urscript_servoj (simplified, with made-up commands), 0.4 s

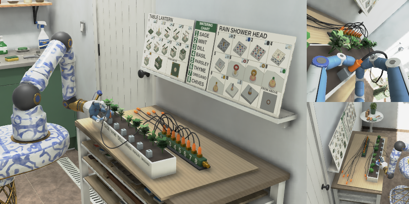R joints -38 52 5 121 104 -91 69, 443 24 981, 46 -89 -8, -85 -46 25, 7, tips 0 -15 134, 8 9 131, -4 7 131. Torso joints 576. Base. Camera -330 -1586 1623, 51 81 -31, 85 -53 0
servoj([-0.6585, 0.9022, 0.0919, 2.1118, 1.8092, -1.5920, 1.2067])
rq_move(242)
set_thumb([0.000, -0.015, 0.134])
set_index([0.008, 0.009, 0.131])
set_middle([-0.004, 0.007, 0.131])
set_torso([0.576])
set_base([0.000, 0.000, 0.0000])

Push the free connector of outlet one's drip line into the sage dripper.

servoj([-0.6595, 0.9365, 0.0886, 2.0971, 1.8057, -1.5852, 1.2196])
rq_move(255)
set_thumb([0.000, 0.004, 0.119])
set_index([-0.010, -0.006, 0.114])
set_middle([0.011, -0.006, 0.114])
